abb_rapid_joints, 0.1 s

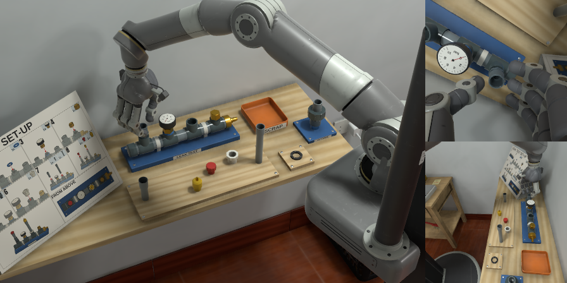R joints -9 65 13 58 -32 69 -98, 755 186 130, 0 0 -100, -19 98 0, 35, tips 0 -30 176, 30 27 178, 0 28 178, -30 28 178. Torso joints 874. Base. Camera -484 941 1395, 56 -46 -68, -64 -77 -1
MoveAbsJ [-8.8,64.6,12.7,58.1,-32.4,68.7,-98.3], vmax, fine, tool0;
g_MoveTo 35.1;
Set_thumb [0.0,-30.3,176.2];
Set_index [30.3,27.4,177.8];
Set_middle [0.0,28.1,178.4];
Set_ring [-30.3,28.0,178.0];
Set_torso [874.1];
Set_base [0.0,0.0,0.0];

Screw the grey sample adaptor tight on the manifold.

MoveAbsJ [-6.8,65.9,16.8,57.9,-36.9,68.5,-120.1], vmax, fine, tool0;
g_MoveTo 34.9;
Set_thumb [0.0,-30.2,176.2];
Set_index [30.3,27.4,177.9];
Set_middle [0.0,27.9,178.4];
Set_ring [-30.3,28.1,177.9];
Set_base [-0.1,0.0,0.0];
